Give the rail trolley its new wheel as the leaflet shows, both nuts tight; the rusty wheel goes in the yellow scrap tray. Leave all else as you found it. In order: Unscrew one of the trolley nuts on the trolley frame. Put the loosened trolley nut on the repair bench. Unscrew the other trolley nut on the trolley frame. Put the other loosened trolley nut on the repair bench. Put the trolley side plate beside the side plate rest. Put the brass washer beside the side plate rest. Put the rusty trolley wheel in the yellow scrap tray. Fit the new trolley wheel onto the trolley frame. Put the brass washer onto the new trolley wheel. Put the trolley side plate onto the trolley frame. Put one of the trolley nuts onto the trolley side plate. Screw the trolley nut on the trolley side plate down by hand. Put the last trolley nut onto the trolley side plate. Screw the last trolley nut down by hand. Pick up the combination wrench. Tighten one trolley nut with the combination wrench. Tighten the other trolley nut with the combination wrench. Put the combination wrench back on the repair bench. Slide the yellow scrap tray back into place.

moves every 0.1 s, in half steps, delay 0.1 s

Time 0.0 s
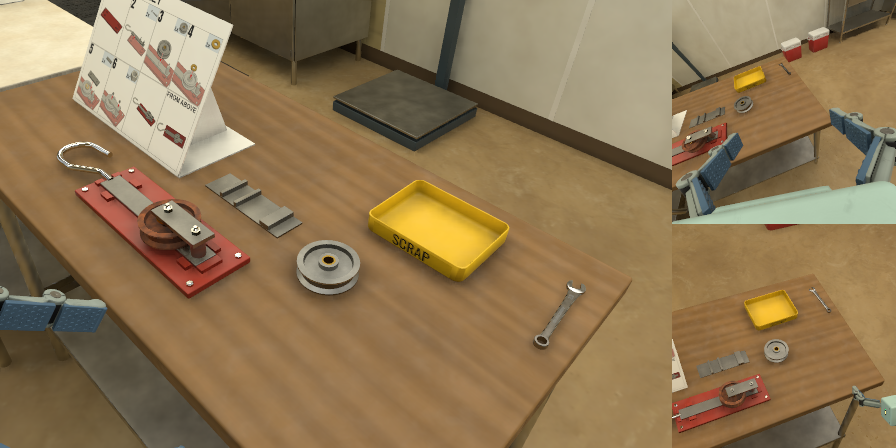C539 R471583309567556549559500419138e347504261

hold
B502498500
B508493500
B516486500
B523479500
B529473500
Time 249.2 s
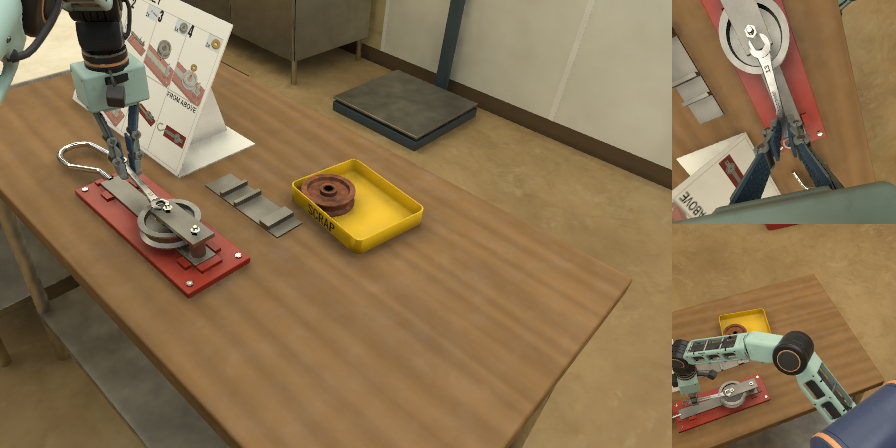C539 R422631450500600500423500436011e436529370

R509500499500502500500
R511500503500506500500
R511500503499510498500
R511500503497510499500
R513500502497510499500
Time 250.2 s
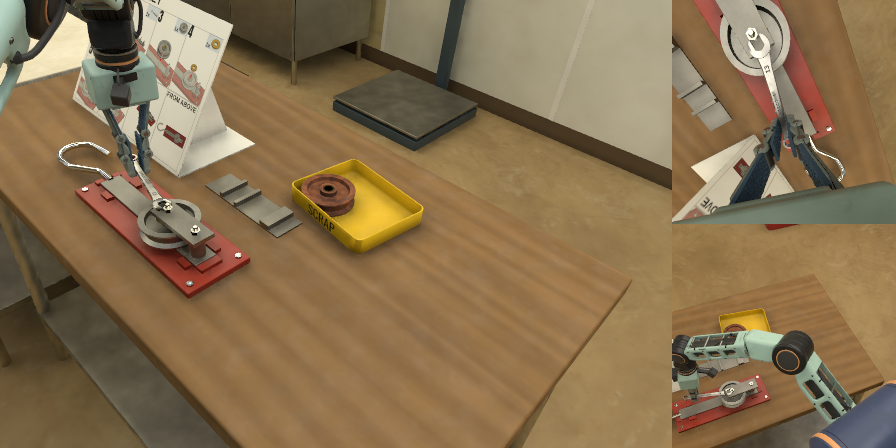C539 R426631453499600500415500447011e437531371

R515502498497508499500
R516502495497508499500
R517502493499506498500
R516500488
R516502484e513498495
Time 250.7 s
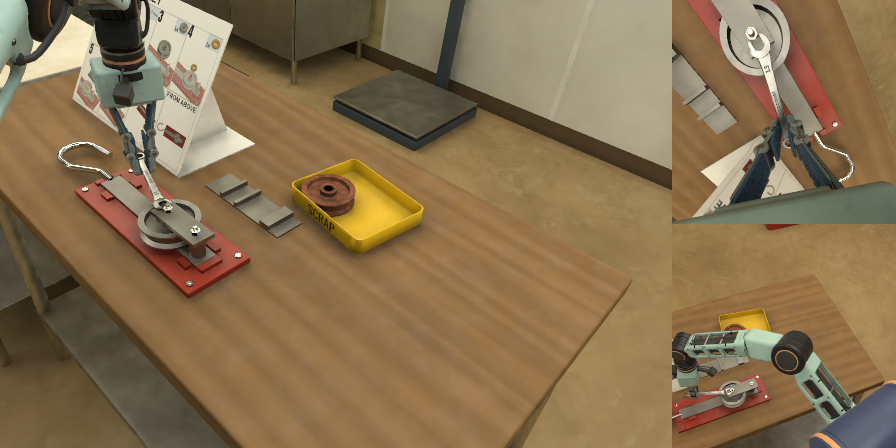C539 R427631454499600501412500452011e438531371

R502500499497500499500e498504504
R502502499
hold
hold
hold
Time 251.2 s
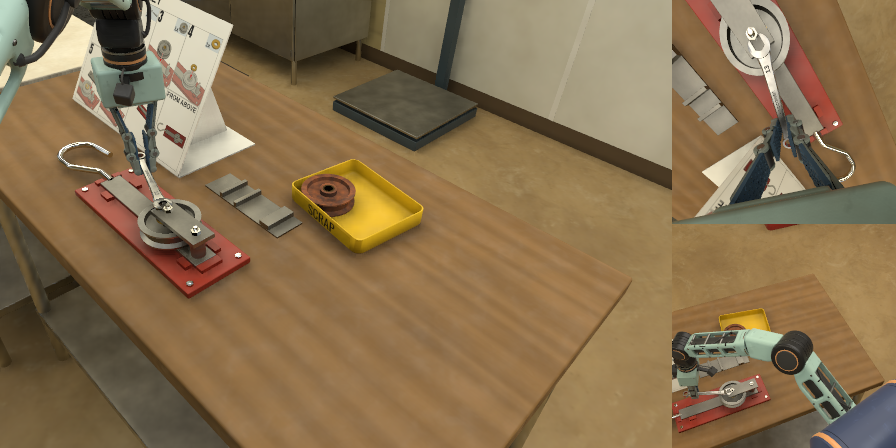C539 R428631454499600501412500452011e437531371

hold
hold
R500502500499500498500
R499502503
R498500504
hold
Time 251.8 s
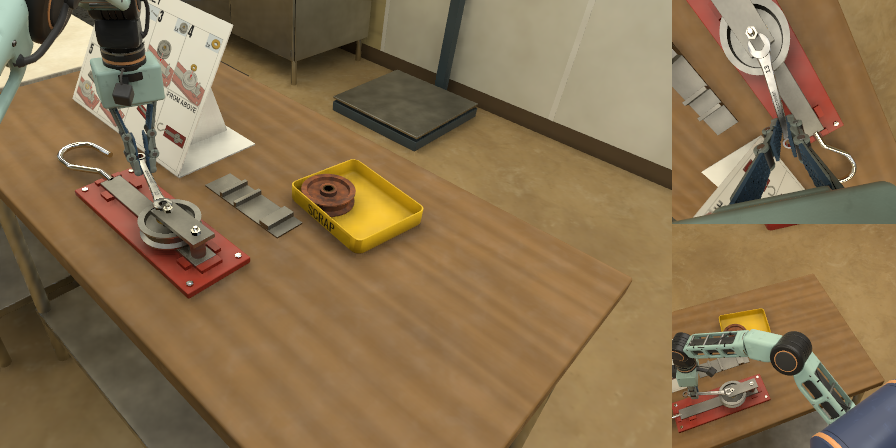C539 R427631454500600500412500452011e437532372

hold
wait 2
R499500498
R496500498500498500500
R495500496498494501500
R494498494498492501500
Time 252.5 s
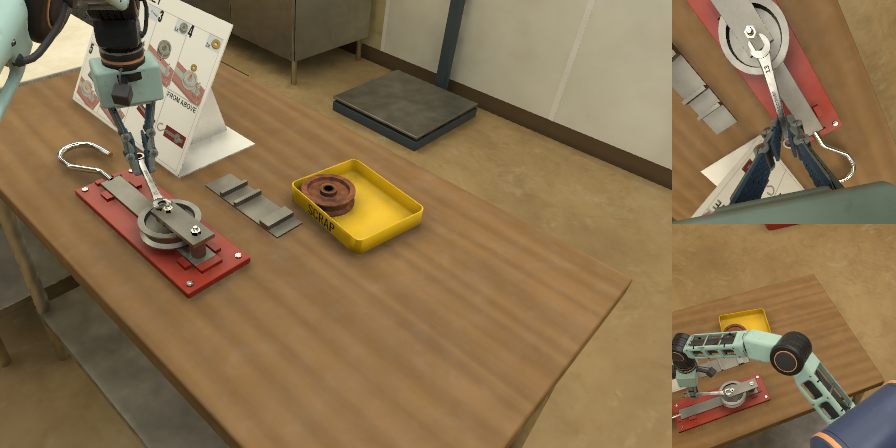C539 R427631454500600500413500451011e437532372

R492500493500492500500
R492498493500492500500
R492498493499490498500
R492500493499490498500
R491500492500492500500
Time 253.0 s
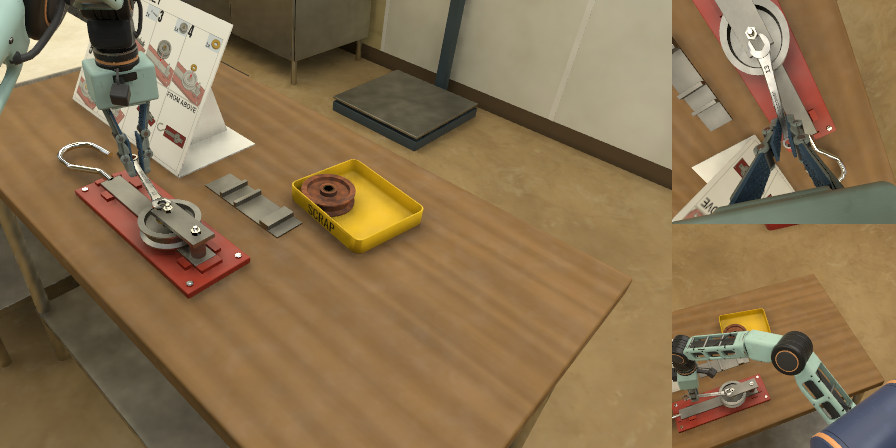C539 R425631452500600500417500444011e436530371

R492500493500492500500
R494498494500490500500
R492500493498492501500
R496500493498494501500
R502500496
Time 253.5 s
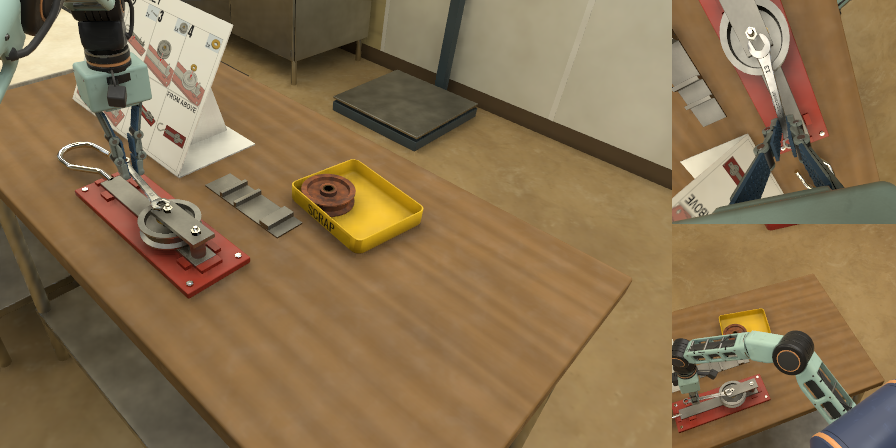C539 R423631451500600500421500438011e436529370

R508498498500502500500
R509498499500506500500
R510500501499510498500
R513502502499510498500
R514502501499510498500
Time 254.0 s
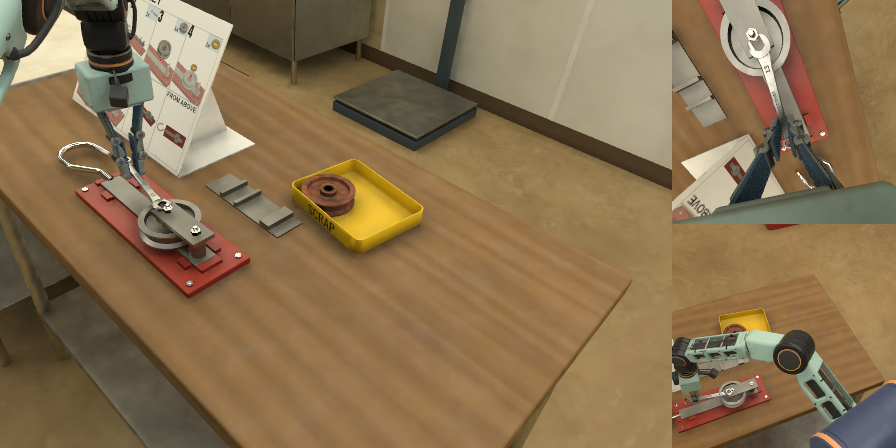C539 R424631451499600500420500440011e437529370

R514500501499510498500
R515500498497510499500
R515502498497510499500
R517502497499512498500
R519502496499510498500
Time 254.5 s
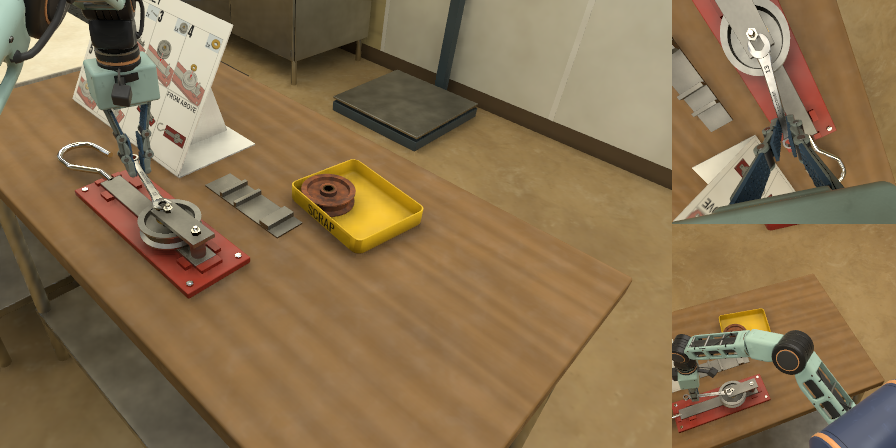C539 R426631453499600500415499447011e437530371

R518502494497510499500
R519502493496510498500
R519502489496508498500
R501498497500500500500
R499500498497500499500
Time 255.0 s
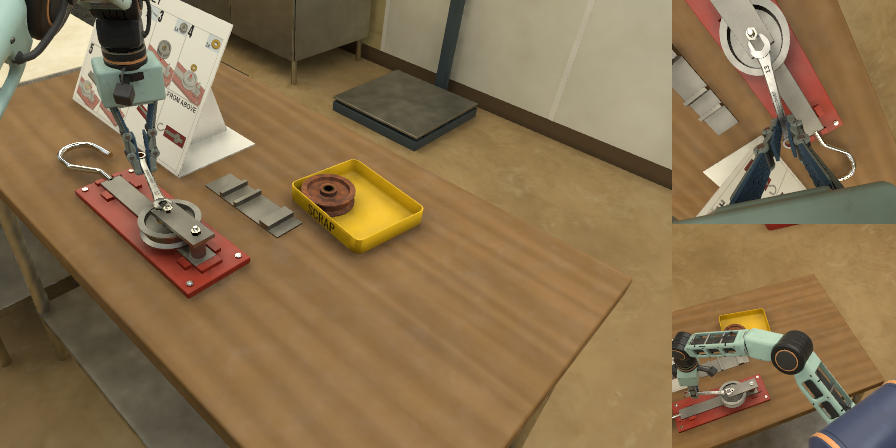C539 R428630454499600501412500453011e437531371

hold
hold
hold
R501500497
hold
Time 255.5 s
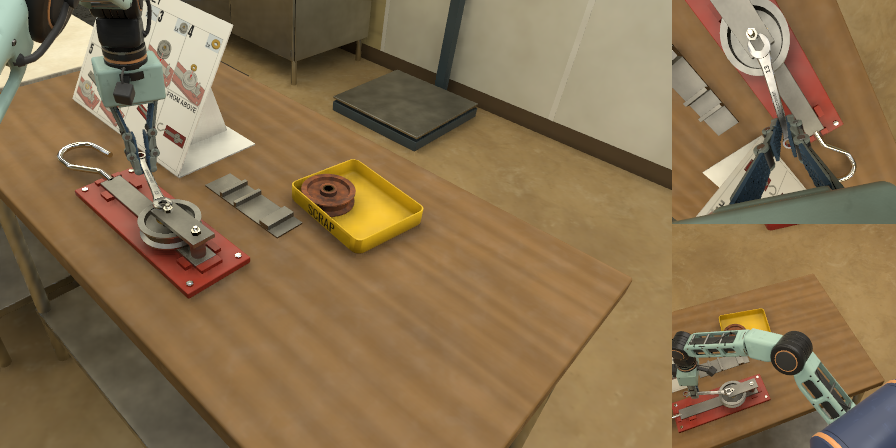C539 R428630454499600500412499453011e437531372

R502502499499502498500
R498502501
R497502502
hold
hold
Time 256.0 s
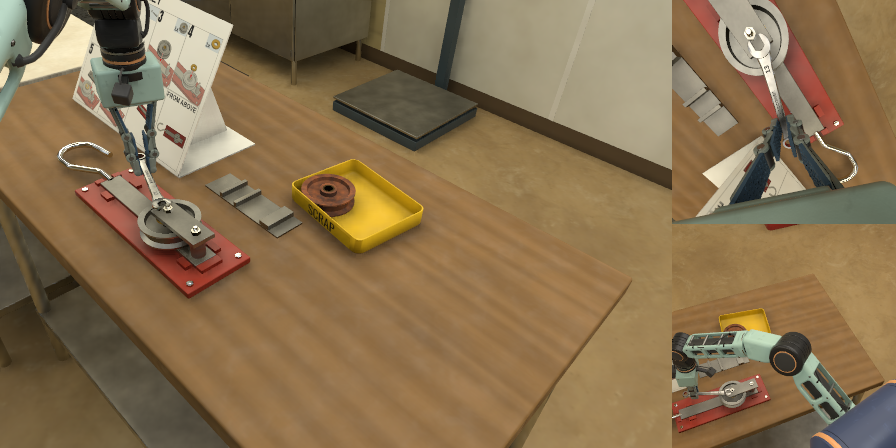C539 R427631454500600500411500454011e436532372

hold
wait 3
R497498499500498500500
R496498498500496500500
R493500495500494500500
R492500493500490500500
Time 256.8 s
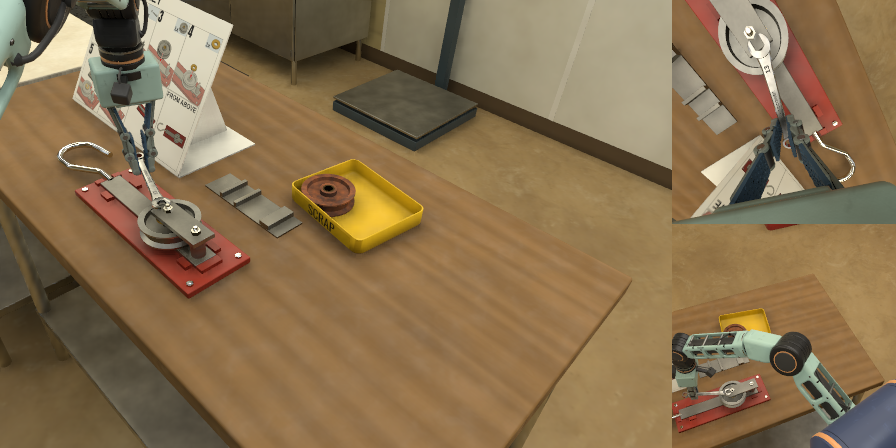C539 R427631454500600500412500452011e436532372

R492500493500490500500
R493500492498490501500
R493500492497490499500
R492500493499490498500
R489500493500490500500
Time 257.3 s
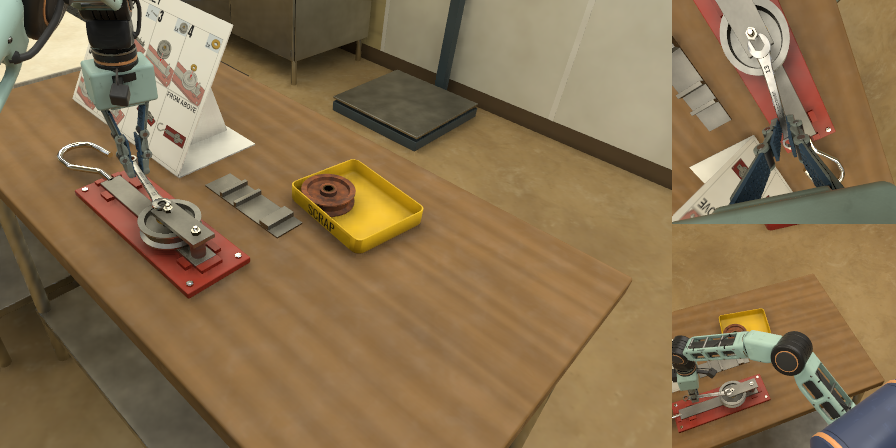C539 R424631452500600499418500443011e436530371

R491498492500490500500
R494498494500492500500
R494498494500492500500
R499500494500494500500
R502500496
